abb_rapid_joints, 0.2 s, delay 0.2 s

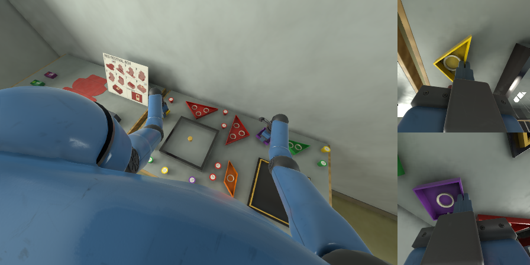R joints -1 39 41 0 -80 116, 644 -204 33, -1 0 -100, -91 42 1, 2. L joints 34 32 55 0 -87 -42, 530 516 42, 0 0 -100, -15 -99 0, 2. Torso joints 722. Base. Camera 92 28 850, 45 20 -87, 41 -91 0
T_ROB_R: MoveAbsJ [-1.1,39.3,40.7,0.1,-80.3,115.7], vmax, fine, tool0;
T_ROB_R: g_MoveTo 2.3;
T_ROB_L: MoveAbsJ [33.7,32.0,55.4,-0.1,-87.0,-42.2], vmax, fine, tool0;
T_ROB_L: g_MoveTo 2.0;
Set_torso [721.7];
Set_base [0.0,0.0,0.0];

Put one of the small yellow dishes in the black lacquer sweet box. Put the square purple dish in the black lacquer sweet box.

T_ROB_R: MoveAbsJ [4.3,28.2,63.6,0.1,-92.0,110.3], vmax, fine, tool0;
T_ROB_R: g_MoveTo 0.4;
T_ROB_L: MoveAbsJ [27.2,23.2,77.8,-0.1,-100.9,-33.4], vmax, fine, tool0;
T_ROB_L: g_MoveTo 0.4;
Set_base [-0.1,0.1,0.0];
